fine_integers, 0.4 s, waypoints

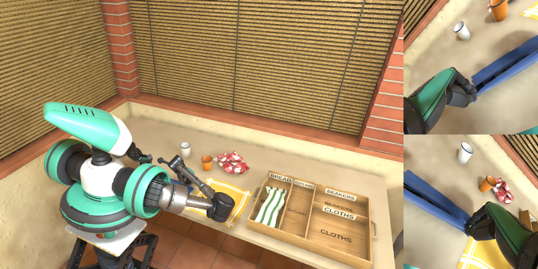R 417 -119 877, -13 0 -99, 99 -1 -13, 0, tips 14 39 125, 21 51 126, 4 50 126, -12 47 122, -28 49 109. L 413 118 876, -14 0 -99, -99 -1 14, 0, tips 15 -37 125, 22 -50 125, 4 -49 125, -12 -47 122, -27 -49 110. Base. Camera -548 -716 1915, 76 38 -54, 44 -90 -1
41732,-11887,87746,-21645,-21500,1439,0,1381,3883,12531,2076,5096,12565,357,4964,12581,-1239,4653,12204,-2794,4895,10947,41310,11758,87612,21638,-21326,-1485,0,1462,-3681,12520,2154,-4972,12547,366,-4918,12544,-1239,-4700,12152,-2715,-4874,10952,0,0,0

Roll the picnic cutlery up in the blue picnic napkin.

43039,-11852,88250,-21449,-21339,1793,0,1539,5059,12180,2006,4314,12264,401,4721,12403,-1239,4647,12205,-2784,4892,10948,42755,11758,88136,21460,-21177,-1750,0,1553,-4835,12165,2067,-4382,12361,384,-4764,12471,-1239,-4694,12152,-2705,-4871,10952,18,1,1
